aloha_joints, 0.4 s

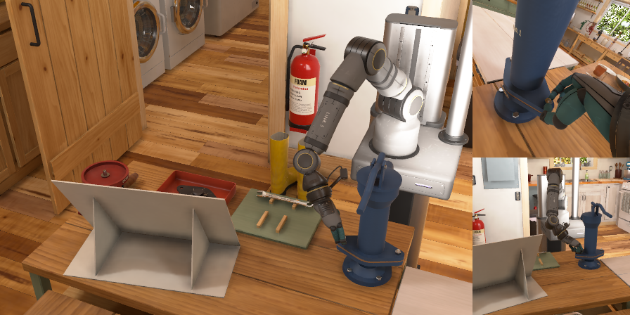R joints 27 37 5 103 -115 -46 88, 508 -33 75, -10 37 -92, 90 43 7, 4, tips 15 26 90, 16 49 91, 6 36 58. Torso joints 565. Base. Camera 1646 207 1035, -77 -36 -53, -41 91 -2
[0.472, 0.653, 0.092, 1.800, -2.011, -0.797, 1.537, 0.05, 0.015, 0.026, 0.090, 0.016, 0.049, 0.091, 0.006, 0.036, 0.058, 0.565, 0.000, 0.000, 0.000]

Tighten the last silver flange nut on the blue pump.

[0.320, 0.430, 0.074, 2.212, -0.779, -0.344, 1.178, 0.00, 0.016, 0.035, 0.087, 0.016, 0.044, 0.089, 0.006, 0.037, 0.056, 0.565, 0.000, 0.000, 0.000]
